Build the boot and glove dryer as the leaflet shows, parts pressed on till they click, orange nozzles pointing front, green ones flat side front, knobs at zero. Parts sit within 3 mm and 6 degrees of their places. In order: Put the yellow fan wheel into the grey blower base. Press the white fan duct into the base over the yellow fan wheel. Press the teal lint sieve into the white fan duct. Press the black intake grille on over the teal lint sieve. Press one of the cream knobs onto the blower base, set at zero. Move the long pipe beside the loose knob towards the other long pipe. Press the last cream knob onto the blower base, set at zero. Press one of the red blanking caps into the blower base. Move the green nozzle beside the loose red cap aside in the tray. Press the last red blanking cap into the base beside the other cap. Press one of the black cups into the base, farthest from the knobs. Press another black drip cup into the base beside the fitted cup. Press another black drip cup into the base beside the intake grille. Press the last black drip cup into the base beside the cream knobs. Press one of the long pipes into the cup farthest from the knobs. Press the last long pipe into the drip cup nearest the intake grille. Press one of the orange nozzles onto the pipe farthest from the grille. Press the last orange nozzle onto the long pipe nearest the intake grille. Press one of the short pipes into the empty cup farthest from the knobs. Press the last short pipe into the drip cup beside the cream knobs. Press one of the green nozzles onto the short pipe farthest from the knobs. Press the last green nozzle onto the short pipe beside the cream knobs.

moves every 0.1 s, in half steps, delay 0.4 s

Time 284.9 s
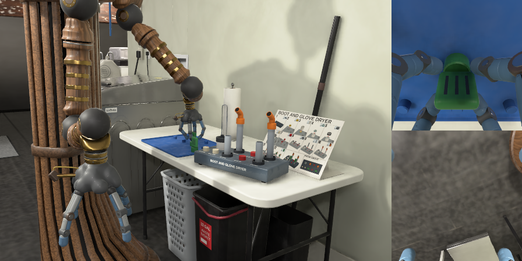C512 R437619474500600500557500582195t500390679i609500679m500609679r391500679e392572566 L498628786511599507402510519056t500538679i538500679m500462679r462500679e495541678

hold
L498500500t500498500i498500500m500502500r503500500
Lt500492500i492500500m500508500r508500500
Lt500489500i489500500m500511500r511500500
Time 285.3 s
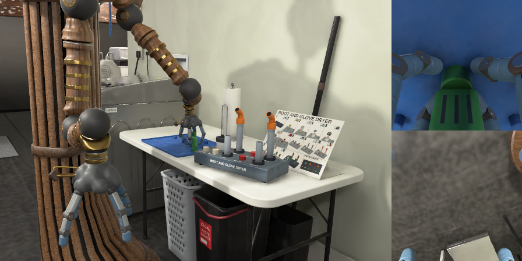C512 R437619474500600500557500582195t500390679i609500679m500609679r391500679e392572566 L498635786511599508402510519056t500538679i538500679m500462679r462500679e493543679

Lt500498499i496500498m500504498r505500498
Lt500489495i483500492m500517492r518500492
Lt500481490i472500485m500528485r529500484
Lt500476487i465500480m500534480r535500479
Lt500476486i465500478m500534479r535500478
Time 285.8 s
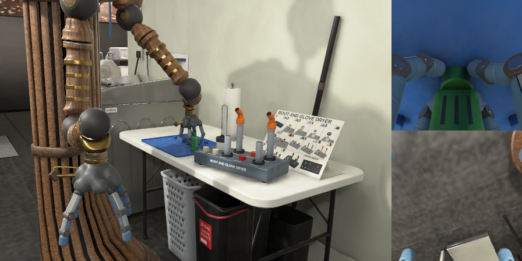C512 R437619474500600500557500582195t500390679i609500679m500609679r391500679e392572566 L498635786511599508402510519042t500531679i532500679m500469679r469500679e493543679

hold
hold
L498484500i465500478r535499478
L498468500
